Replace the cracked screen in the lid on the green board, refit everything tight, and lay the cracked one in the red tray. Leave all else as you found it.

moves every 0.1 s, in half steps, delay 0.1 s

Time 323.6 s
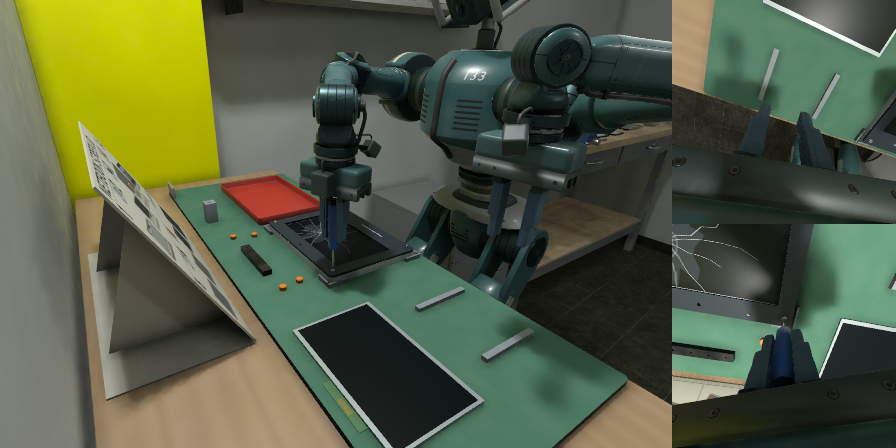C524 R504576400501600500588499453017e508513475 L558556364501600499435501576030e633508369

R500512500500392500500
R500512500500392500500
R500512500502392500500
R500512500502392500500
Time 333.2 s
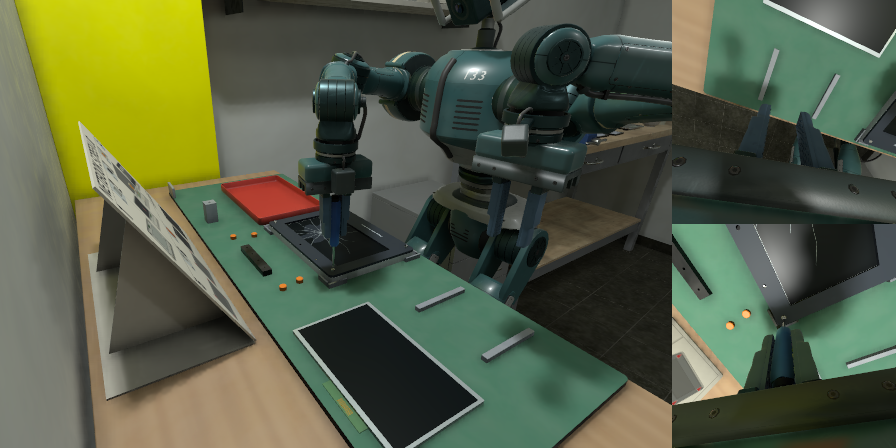C524 R504574400502600500597498526017e508513475 L558556364501600499435501576030e633508369

R500500500500604500500
R500500500500604500500
R500500500500604500500
R500500500500606500500
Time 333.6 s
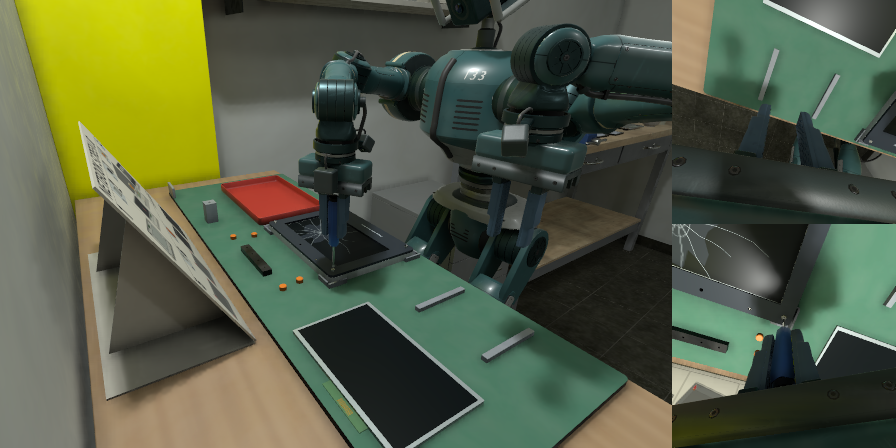C524 R504574400502600500581499441017e509512475 L558556364501600499435501576030e633508369

R500500500500606500500e504488502
R500500500500604500500
R500498500500604500500
R500500500500604500500
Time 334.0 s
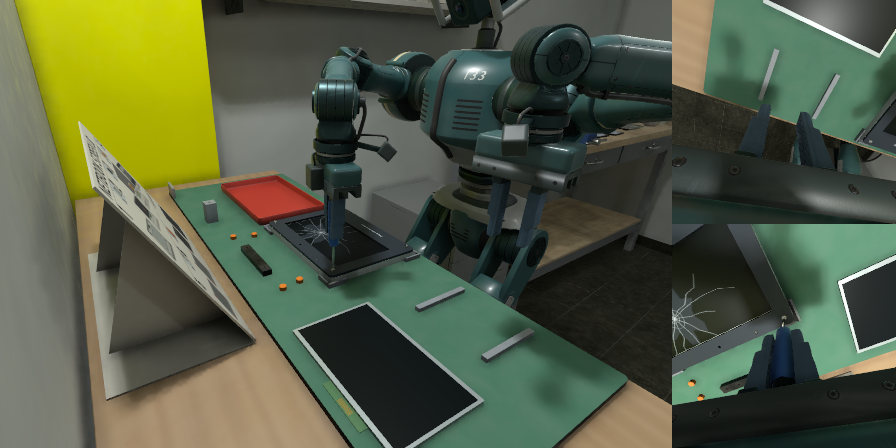C524 R504574400502600500515500401017e509510475 L558556364501600499435501576030e633508369

R500502500500598500500
R500510500500562500500
R500518500500514500500
R500516500500458500500
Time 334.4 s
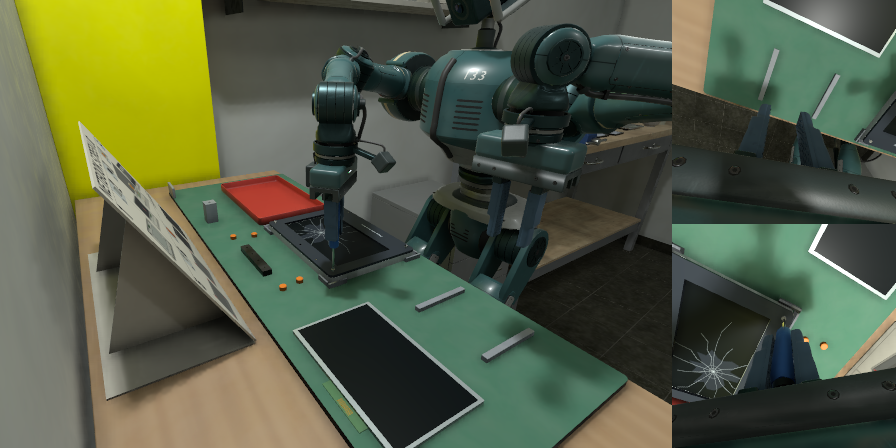C524 R504575400501600500470500405017e509510475 L558556364501600499435501576030e633508369

R500512500500416500500
R500512500500398500500
R500512500500394500500
R500512500500394500500
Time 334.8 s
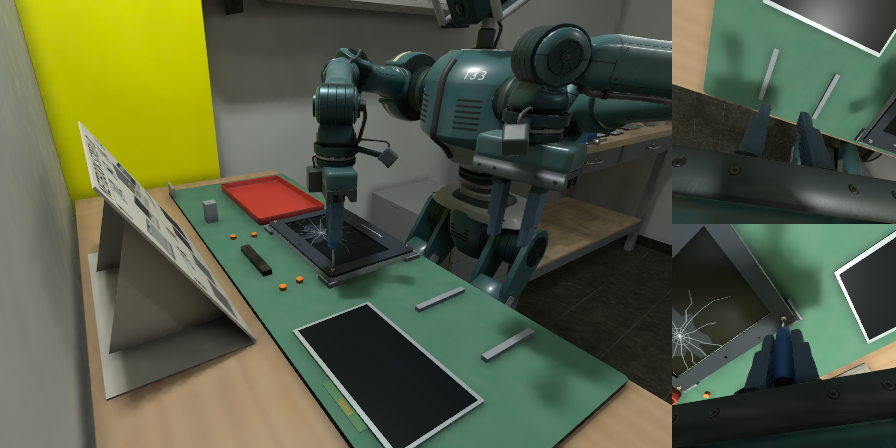C524 R504575400501600500529499404017e509511475 L558555364501600499435501576030e633508369

R500512500502392500500
R500512498502392500500
R502512500500394500500
R500512500500394500500
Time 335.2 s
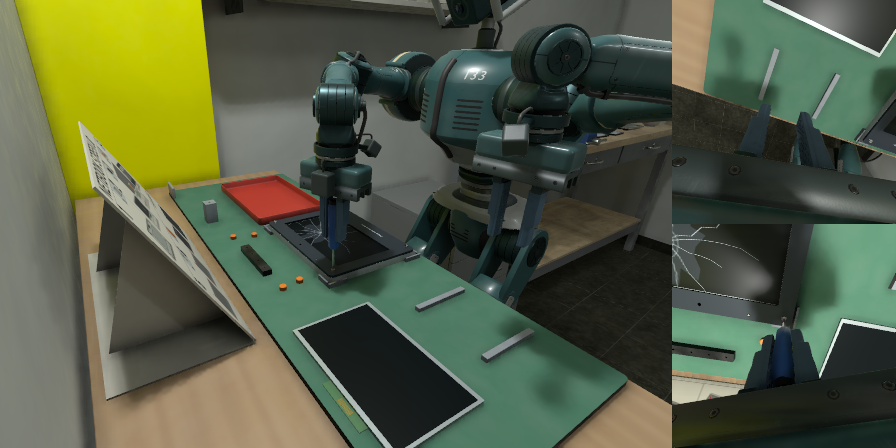C524 R504575400501600500592499461017e508513475 L558556364501600499435501576030e633508369

R500512500500392498500
R500512498502392500500
R502512498500392500500
R500512500500392500500
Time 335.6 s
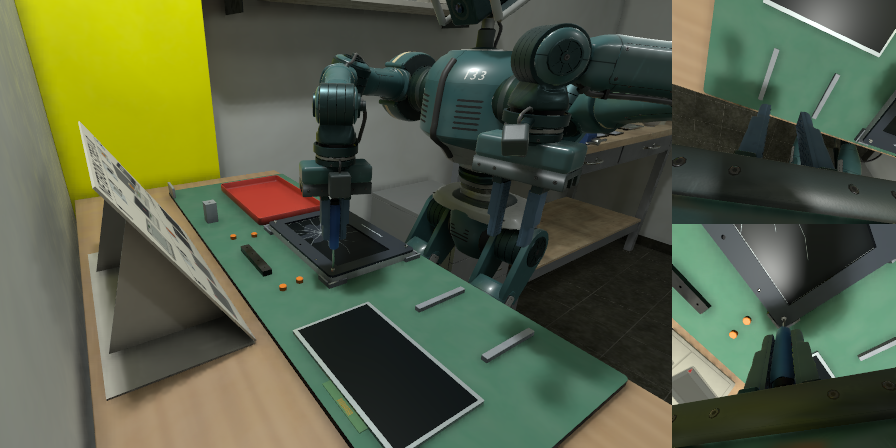C524 R504575400501600500596499529017e508514475 L558555364501600499435501576030e633508369

R500512500500394498500
R500512498500394500500
R502512498500392500500
R500512498500392500500
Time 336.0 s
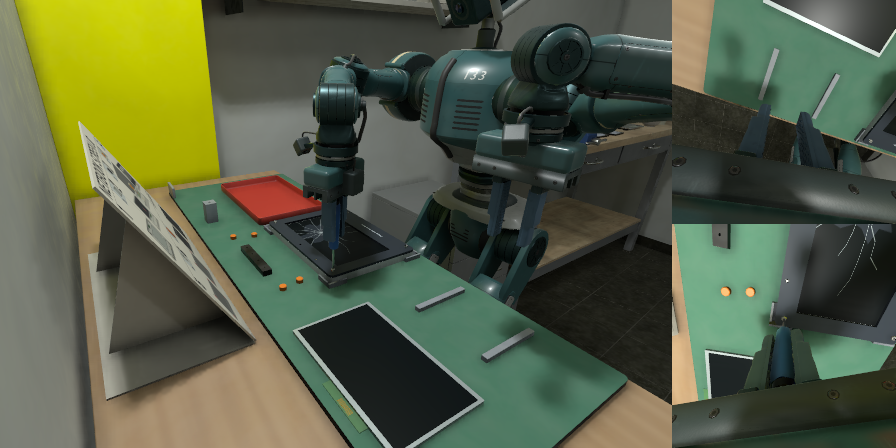C524 R504575400501600500538500592017e508515475 L558555364501600499435501576030e633508369

R500512498500394498500
R500512498500394498500
R502512498500392500500
R502512498500392500500
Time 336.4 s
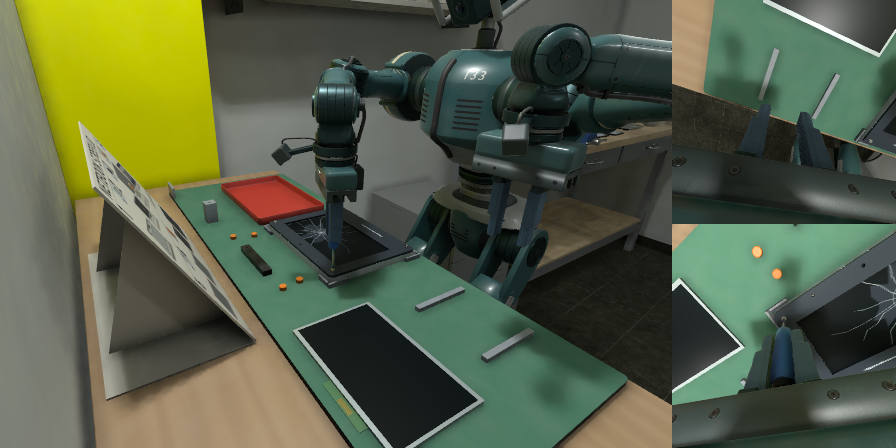C524 R504575400502600500471500596017e508516475 L558555364501600499435501576030e633508369

R502512498500394500500
R502512498500392500500
R500512498500400500500
R500512498500436498500
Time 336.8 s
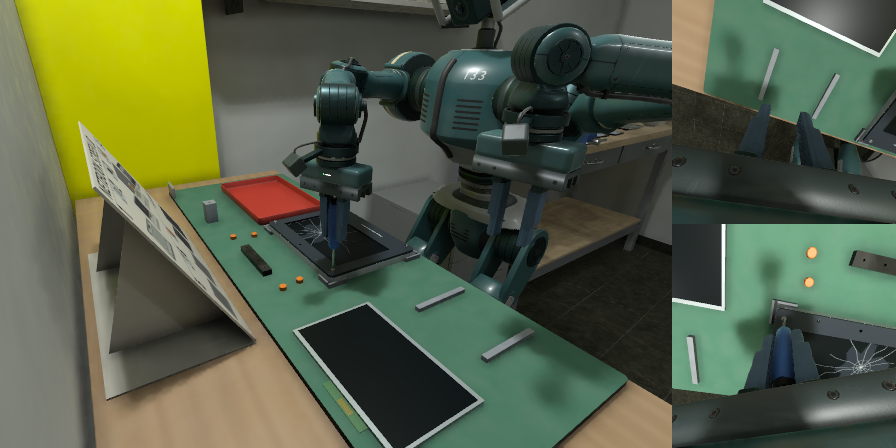C524 R504575400501600500412501547017e508517475 L558555364501600499435501576030e633508369

hold
hold
hold
R502500500
R502490500500504500500
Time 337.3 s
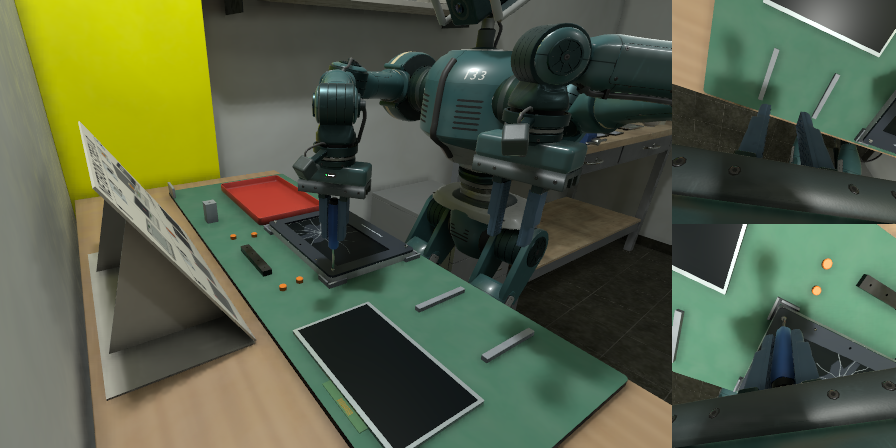C524 R504575400501600500405501531017e508517475 L558555364501600499435501576030e633508369

R502488500500542500500
R500492500500582500500e504488500
R500500500500600500500e502492502
R500500498498604500500
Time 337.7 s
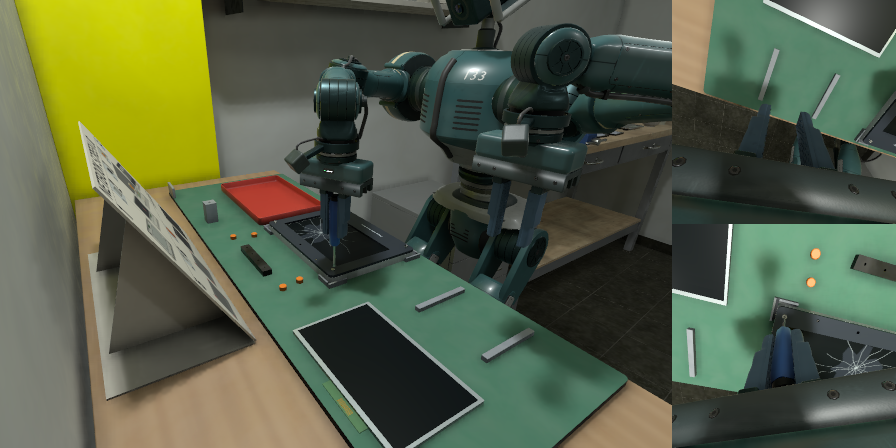C524 R504574400501600500419501558017e508515475 L558556364501600499435501576030e633508369

R500500500498606500500
R498500500500606498500
R500500500500604498500
R500500500500604500500
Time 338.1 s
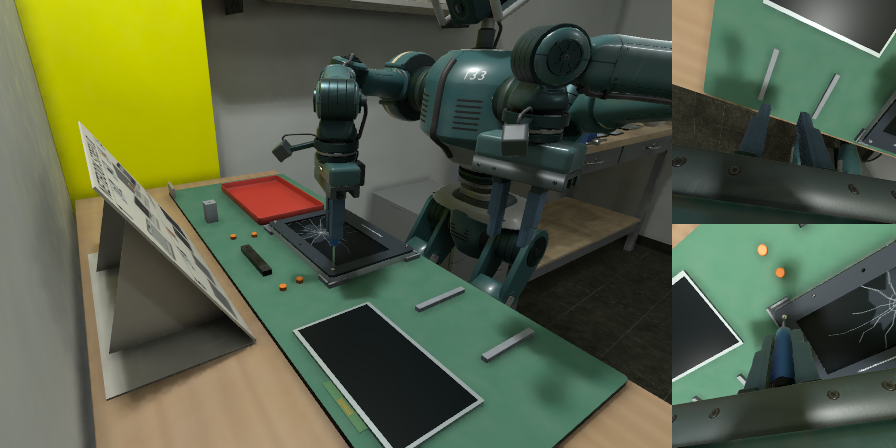C524 R504574400502600500484500599017e508515475 L558555364501600499435501576030e633508369

R500500500500604500500
R500500500500604500500
R500500500500604500500
R500500500500606500500
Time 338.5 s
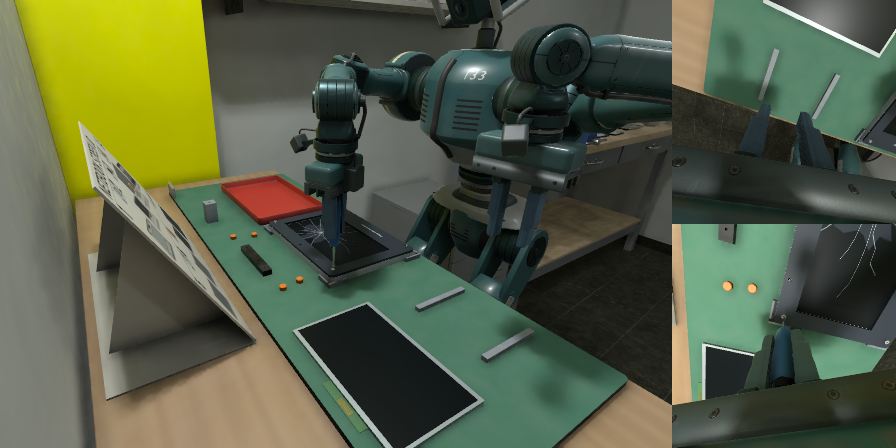C524 R504574400502600500566499575017e508514475 L558556364501600499435501576030e633508369

R500500500500606500500e504488500
R500500500500604500500
R500498500500604500500
R500500500500604500500
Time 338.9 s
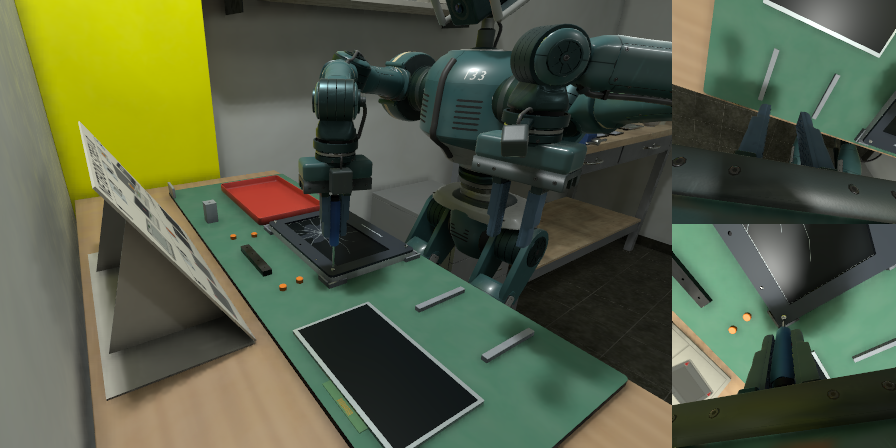C524 R504574400502600500599498516017e508512475 L558556364501600499435501576030e633508369

R500500500500604500500
R500500500500604500500
R500500500500604500500
R500500500500606500500
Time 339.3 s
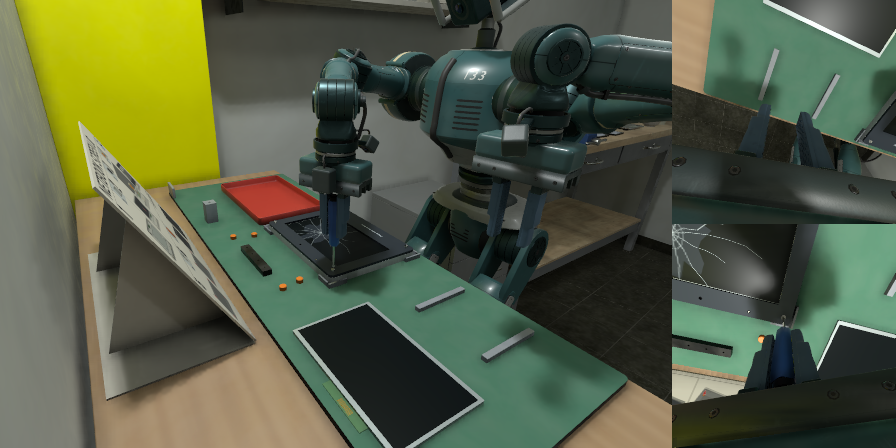C524 R504574400502600500581499441017e509511475 L558556364501600499435501576030e633508369

R500500500500606500500
R500500500500604500500
R500500500500604500500
R500502500500598500500
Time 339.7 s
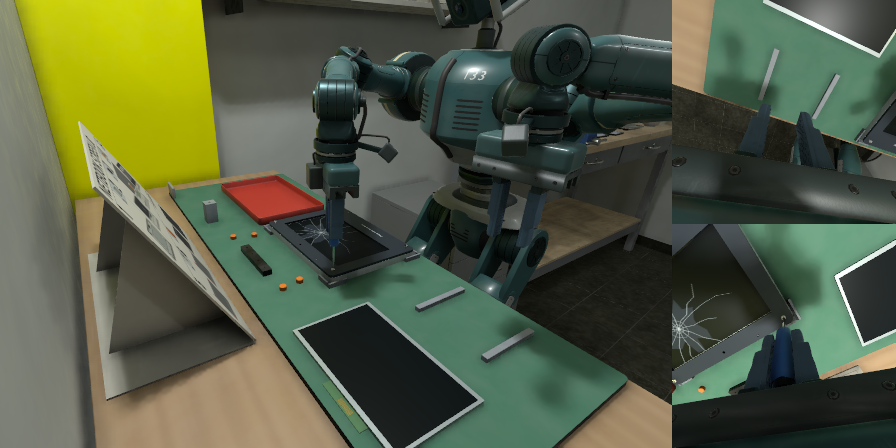C524 R504574400501600500506500400017e509510475 L558556364501600499435501576030e633508369

R500510502500562500500
R500518502500514500500
R498516500500460500500
R500514500502416500500
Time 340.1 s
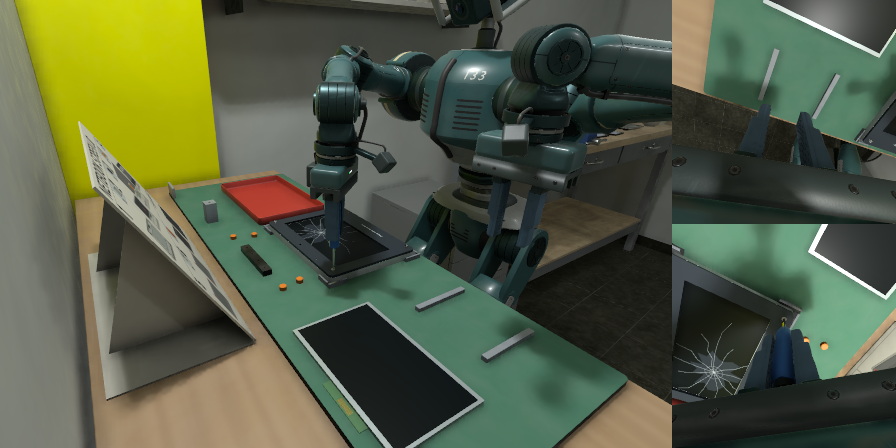C524 R504575400501600500471500404017e509510475 L558555364501600499435501576030e633508369

R500514498502396500500
R500514500500394500500
R500514500500394500500
R500514498500392500500
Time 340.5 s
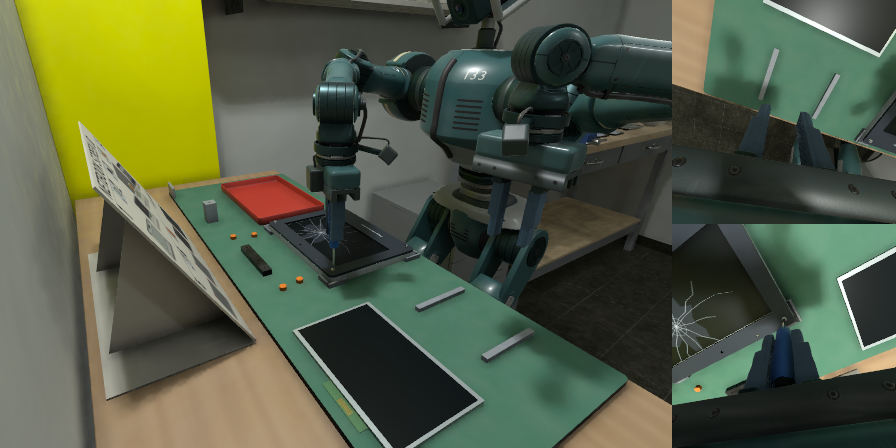C524 R504575400501600500537500407017e509512475 L558556364501600499435501576030e633508369

R500514498500392500500
R500514498500392500500
R500514498500392500500
R500514498500392500500
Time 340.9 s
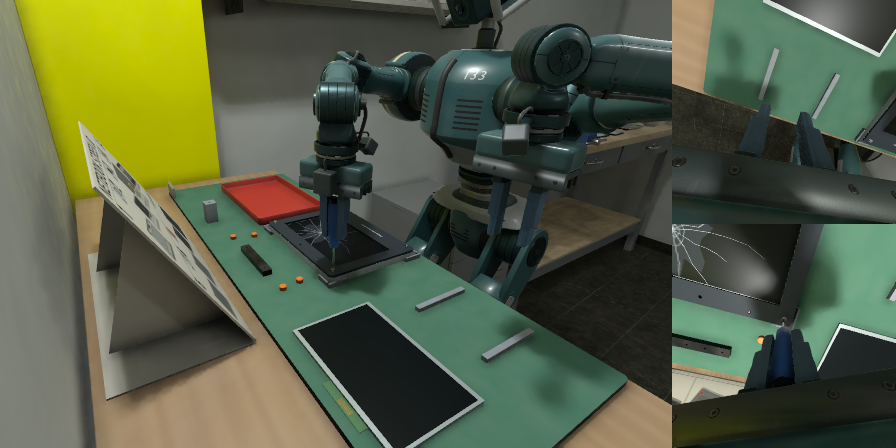C524 R504575400501600500596499470017e508513475 L558555364501600499435501576030e633508369

R500514498500392498500
R502514498500392498500
R502514498500392500500
R502514498500392500500
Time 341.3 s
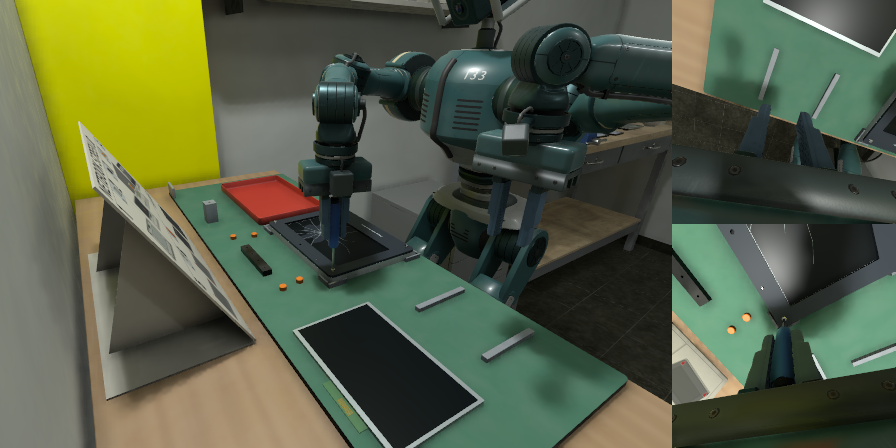C524 R503575400501600500592499538017e508514475 L558555364501600499435501576030e633508369

R502514498500394498500
R502514498500392498500
R502514498500392498500
R502514498500392498500
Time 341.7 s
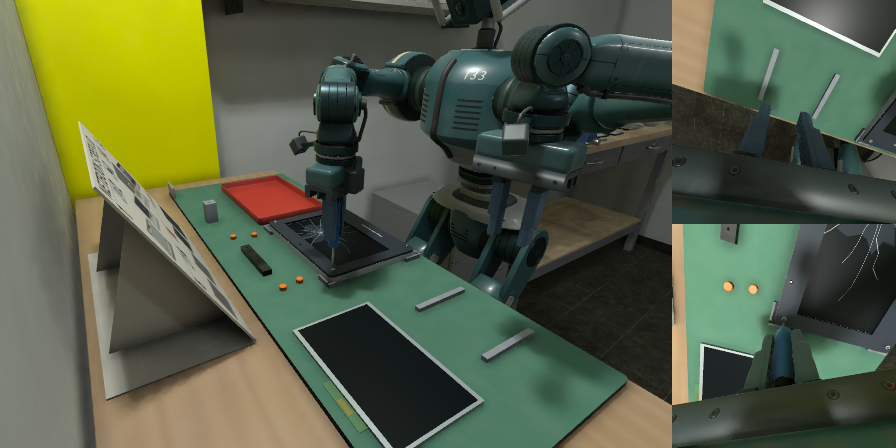C524 R503575400501600500529500596017e508515475 L558555364501600499435501576030e633508369

R502514498500392498500
R502514498502392498500e502504502
R502514498502392498500
R502514500500392498500
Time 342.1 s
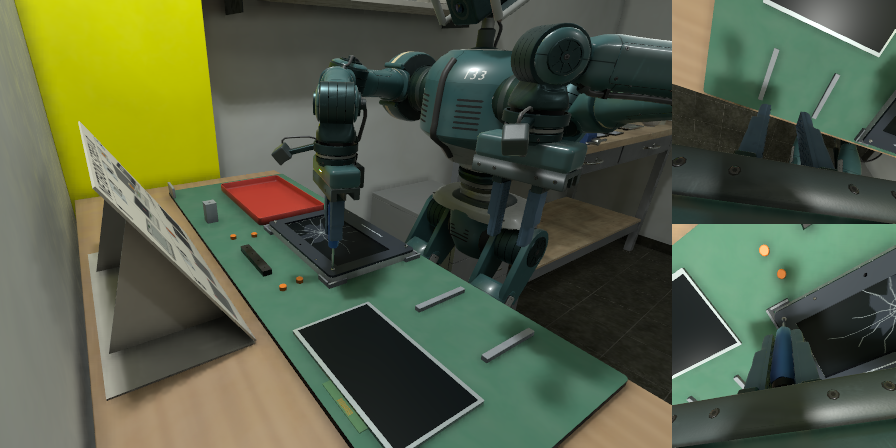C524 R503575400501600500462501592017e508515475 L558555364501600499435501576030e633507369

R502514500500392500500
R502514500502400500500
R502514500502436500500
hold
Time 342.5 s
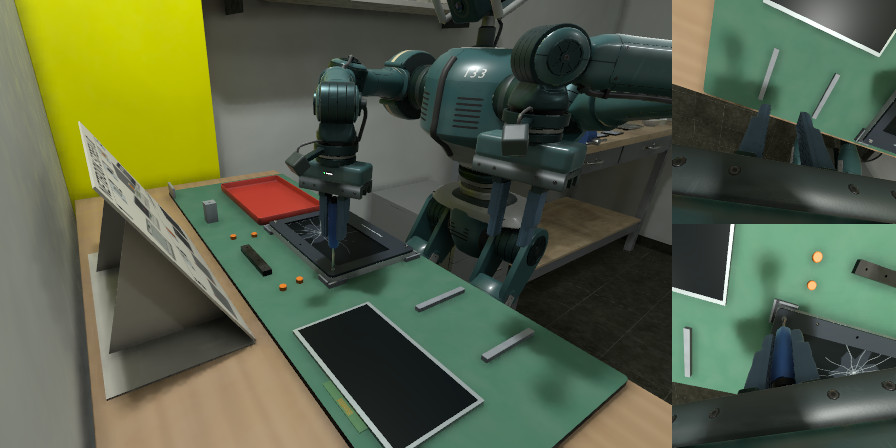C524 R504575400501600500406501534017e507516475 L558556364501600499435501576030e634507369

R502514500500494498500
hold
R502512500
R502502500
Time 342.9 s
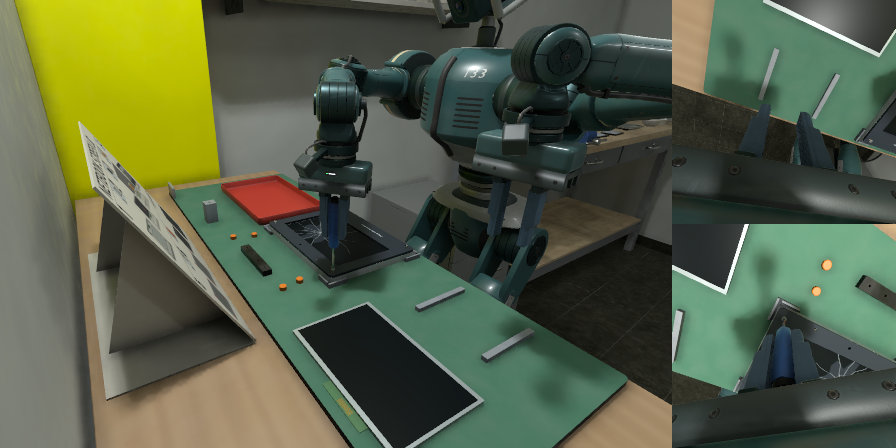C524 R504575400501600499405501530017e507516475 L558555364501600499435501576030e634507369

R502490500502506498500
R502488500500542498500
R500492500500582500500
R498498500500600500500
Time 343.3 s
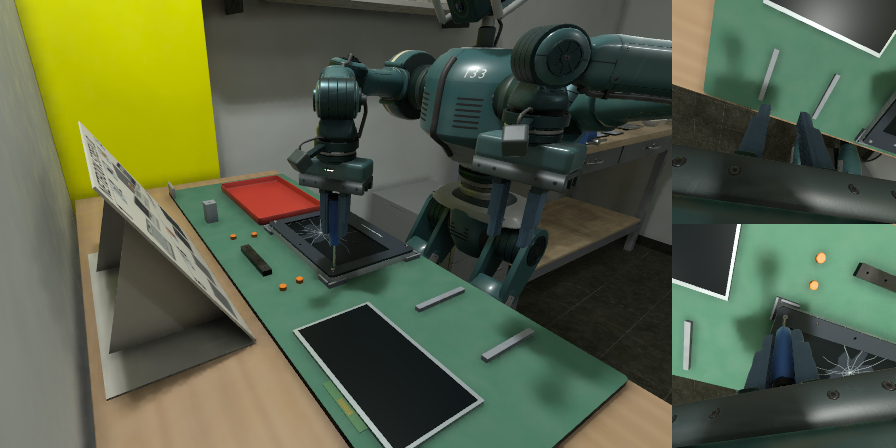C524 R504573400502600500413502550017e507515475 L558556364501600499435501576030e634507369

R500500500500604500500
R500500500500604500500
R500500500500606500500
R500500500500606500500
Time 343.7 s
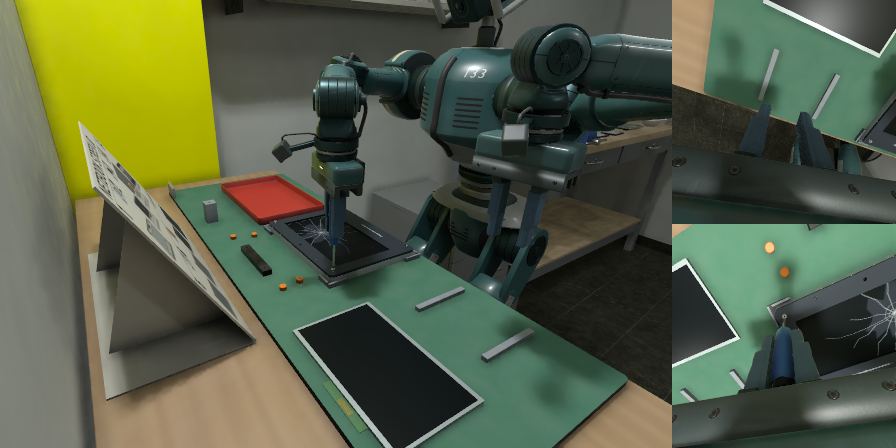C524 R504573400502600500484500599017e508514475 L558555364501600499435501576030e634507369

R500500500500604500500
R500500500498604500500
R500500500498604500500
R500500500500606500500
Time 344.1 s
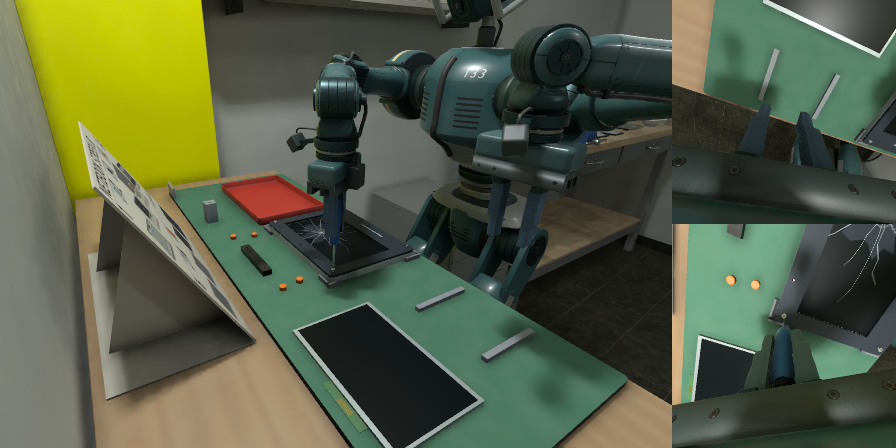C524 R504573400501600500550500587017e508514475 L558556364501600499435501576030e634507369

R500500500500606498500
R500500500500604500500
R500500500500604500500
R502500500500606500500
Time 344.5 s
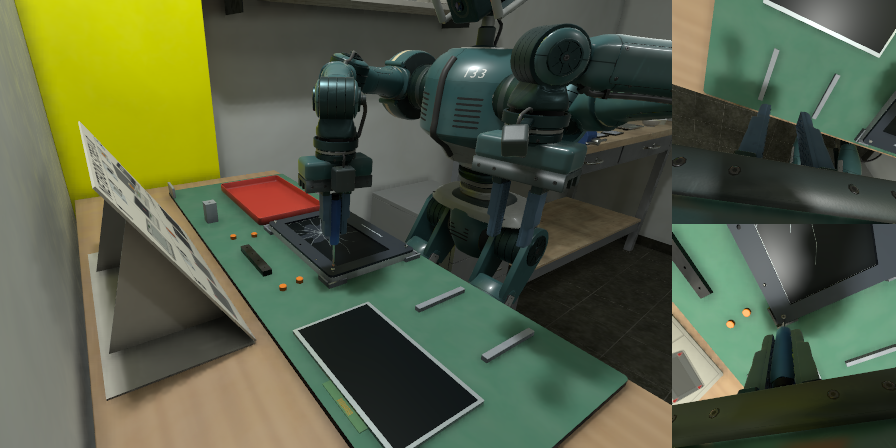C524 R504573400501600500597499526017e508513475 L558556364501600499435501576030e634507369

R500500500500606500500
R500500500500604500500
R500500500500604500500
R500500500500604500500
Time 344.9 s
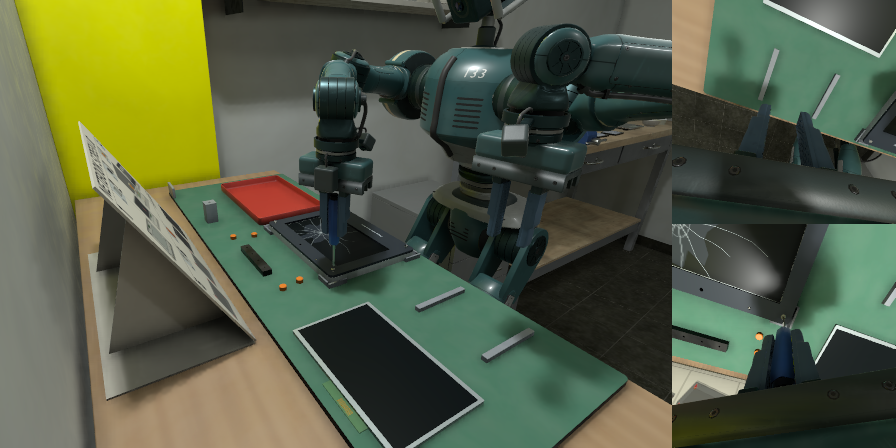C524 R504573400501600500586499449017e508512475 L558556364501600499435501576030e634507369

R500500500500604500500e504490500
R500500500500604500500
R500500500500606500500
R500500500500604500500
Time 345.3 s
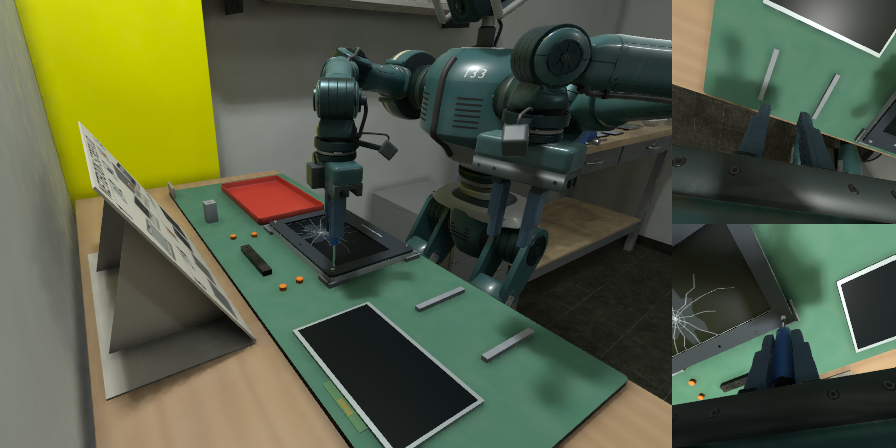C524 R504573400501600500525500403017e509511475 L558556364501600499435501576030e634507369

R500502502500596500500
R500510500500562500500
R498518500500516500500
R500516500500460498500
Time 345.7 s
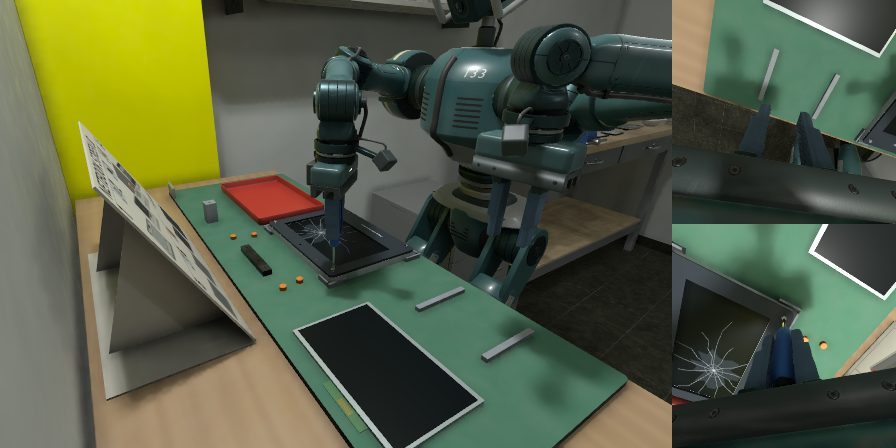C524 R504575400501600500470500405017e509511475 L558556364501600499435501576030e634507369

R500510500500416500500
R500510500500398500500
R500510500500394500500
R500510498500392500500
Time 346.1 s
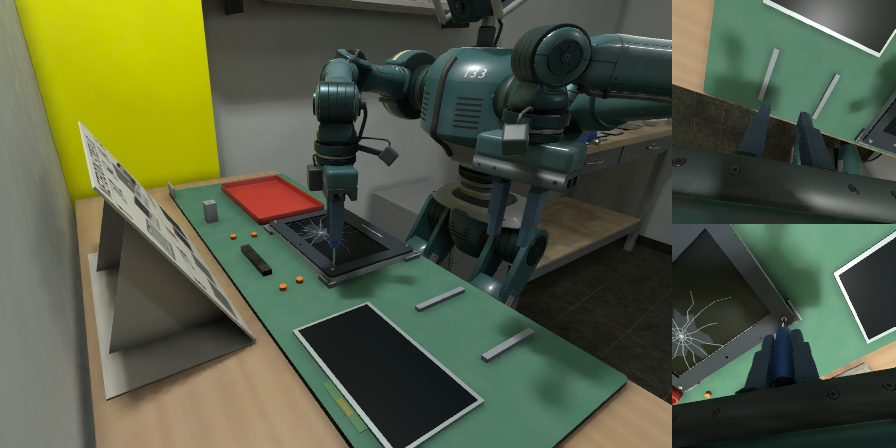C524 R504575400502600500528500404017e509512475 L558556364501600499435501576030e634507369

R500510498500392500500
R500510498500392500500
R500510498500394500500
R500510498498394500500
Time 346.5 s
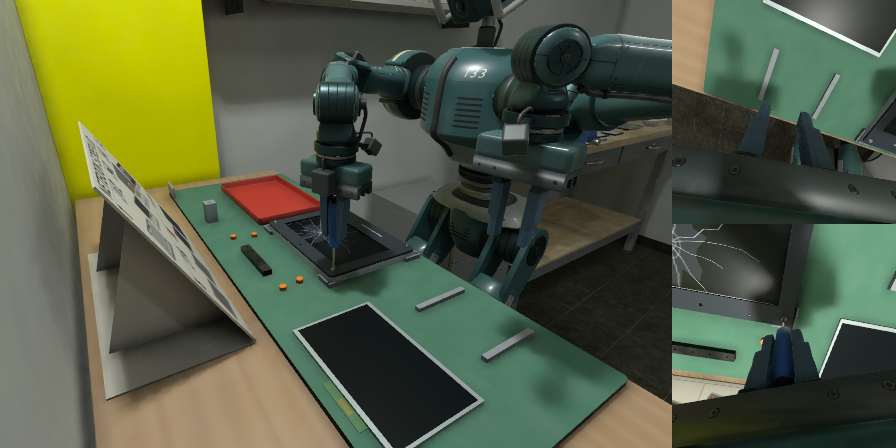C524 R504575400501600501588499453017e508513475 L558556364501600499435501576030e634507369

R500510498498392498500
R500510498500392498500
R502510496500394500500
R502510496498394500500
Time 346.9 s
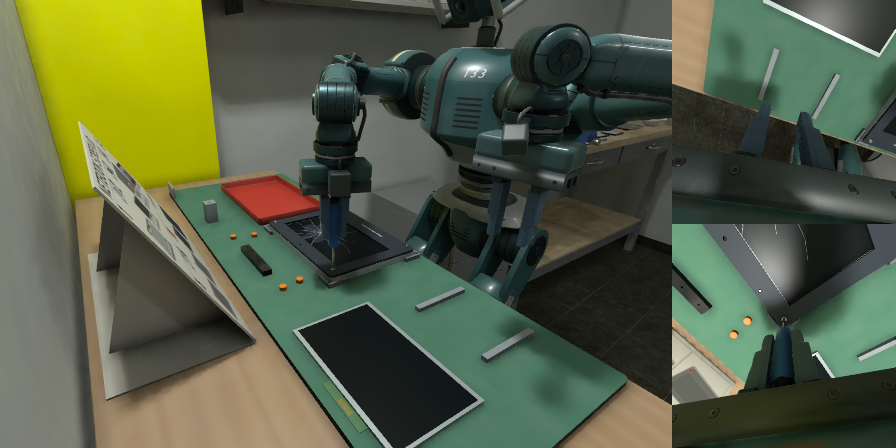C524 R504575400501600501593499538017e508514475 L558555364501600499435501576030e634507369

R502510498498392498500
R502510498500392498500
R504510498500392498500
R504510498500392498500
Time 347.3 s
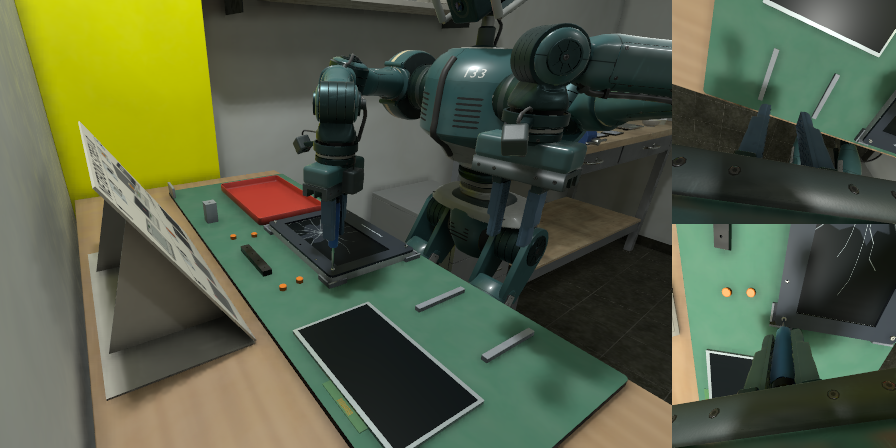C524 R503575400501600500547499588017e508515475 L558555364501600499435501576030e634507369

R504510498500392498500
R504510498500392498500
R504510498500392498500
R504510498500394498500
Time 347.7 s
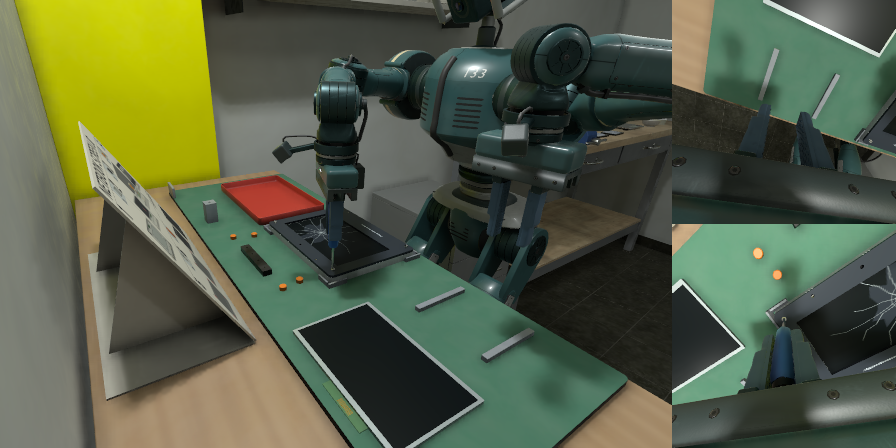C524 R503575400500600500461500592017e507516475 L558555364501600499435501576030e634507369

R504510500502394498500
R502510500502392498500
R502510500502400498500
R502510500500436498500
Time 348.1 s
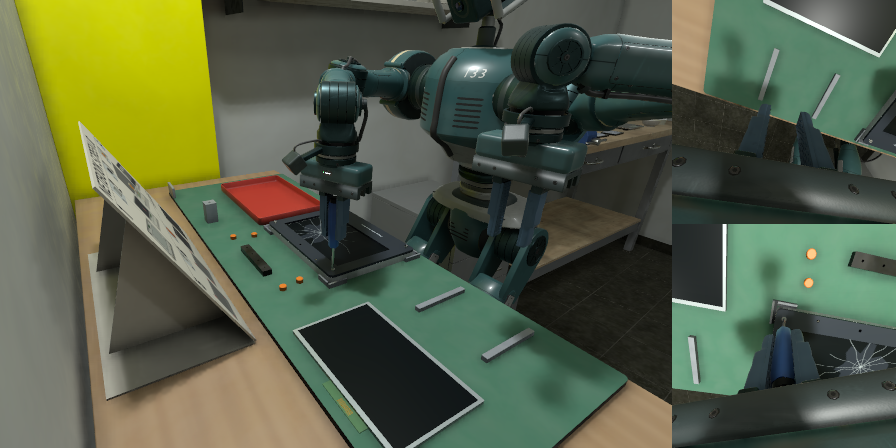C524 R503575400501600500412501547017e507516475 L558556364501600499435501576030e634507369

R502510500500476498500
hold
hold
R502500500
R502490500502506498500
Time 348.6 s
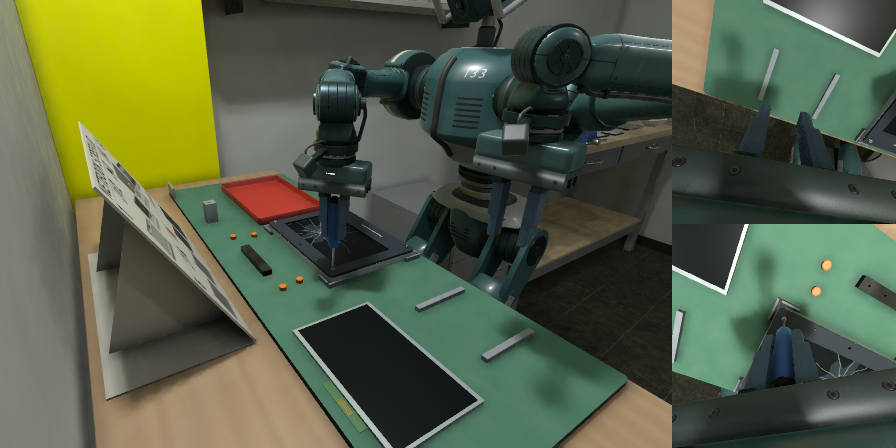C524 R503575400501600500405501531017e507516475 L558555364501600499435501576030e634507369

R502488500500542498500
R502492500500582500500
R500500500500600500500e502490500
R500500500500604500500
